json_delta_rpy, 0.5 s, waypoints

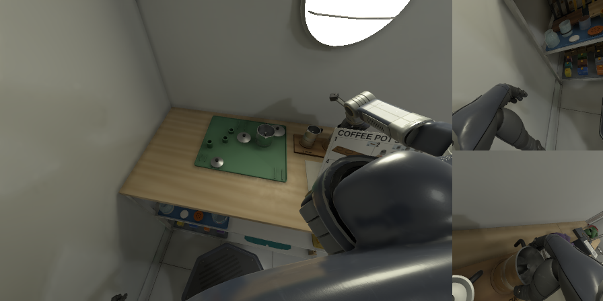R 342 -726 917, 0 0 -100, 8 -100 0, 62, tips 14 7 124, 23 85 125, 6 84 125, -10 43 56, -22 42 51. L 140 362 602, 0 0 -100, -100 -10 0, 96, tips 15 12 123, 21 -106 124, 4 -106 125, -13 -107 122, -28 -104 102. Base. Camera 98 -32 1459, 55 -25 -80, -41 -91 0

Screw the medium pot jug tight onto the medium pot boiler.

{"right": {"position": {"x": -0.1, "y": 1.0, "z": -6.4}, "rotation": {"roll": 0.2, "pitch": -0.2, "yaw": -15.9}, "grip": 0.49, "thumb": {"thumb_x": 3.0, "thumb_y": 45.9, "thumb_z": -11.0}, "index": {"index_x": -1.3, "index_y": -25.7, "index_z": -4.0}, "middle": {"middle_x": 0.7, "middle_y": -23.8, "middle_z": -6.8}, "ring": {"ring_x": -0.1, "ring_y": 0.3, "ring_z": -0.2}, "little": {"little_x": 0.4, "little_y": 0.0, "little_z": 0.0}}, "left": {"position": {"x": 0.0, "y": 0.5, "z": -0.4}}}
